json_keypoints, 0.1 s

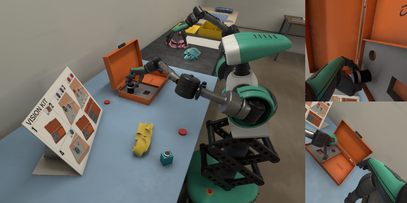R 446 -307 1131, 0 0 -100, 100 0 0, 96, tips 15 -12 123, 21 106 124, 4 106 125, -13 107 122, -28 104 102. L 688 -60 922, 37 54 -75, -83 55 -1, 35, tips 15 -22 124, 24 -71 125, 7 -72 125, -10 -43 56, -22 -42 51. Base. Camera 439 984 1555, 9 -82 -57, -99 -15 6
{"right": {"points": [446.3, -306.9, 1250.6, 388.2, -306.9, 1130.7, 504.2, -306.8, 1130.5], "thumb": [14.9, -12.0, 123.1], "index": [21.1, 105.6, 124.2], "middle": [3.9, 106.3, 125.3], "ring": [-12.6, 106.7, 121.6], "little": [-28.2, 104.3, 102.2]}, "left": {"points": [643.4, -124.6, 1012.6, 665.5, -44.4, 921.9, 710.8, -74.7, 922.6], "thumb": [15.4, -21.9, 124.3], "index": [23.6, -70.9, 125.2], "middle": [6.5, -71.9, 125.2], "ring": [-10.4, -42.6, 56.0], "little": [-22.0, -41.7, 50.6]}, "base": [0.0, 0.0, 0.000]}

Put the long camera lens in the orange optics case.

{"right": {"points": [446.0, -306.7, 1250.8, 387.9, -306.8, 1130.9, 503.9, -306.7, 1130.8]}, "left": {"points": [642.4, -124.5, 1007.0, 670.6, -48.5, 916.3, 703.6, -70.5, 916.8], "thumb": [17.2, -54.9, 113.2], "index": [21.7, -54.9, 121.1], "middle": [5.9, -55.0, 119.2], "ring": [-10.6, -42.8, 55.7], "little": [-21.4, -41.2, 51.4]}}
